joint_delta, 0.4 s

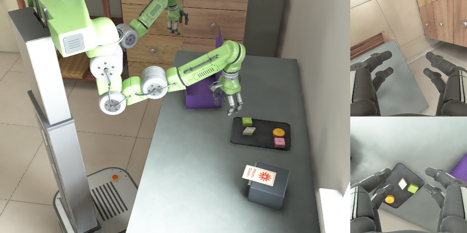R joints 25 1 97 20 106 164 -9, 493 -390 180, -1 0 -100, 0 100 0, 62, tips 18 -39 147, 18 39 147, -18 39 147, -18 -39 147. L joints 8 33 28 64 125 132 -32, 690 309 152, 33 17 -93, 83 42 37, 62, tips 18 39 147, 18 -39 146, -18 -39 146, -18 39 146. Torso joints 679. Base. Camera -299 -1349 1208, 37 65 -66, 86 -51 -1

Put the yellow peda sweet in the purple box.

R500499501500500500500501t500500500i500500500m500500500r500500500 L500497502502498502498500t500500500i500501500m500501500r500499500 B514481530
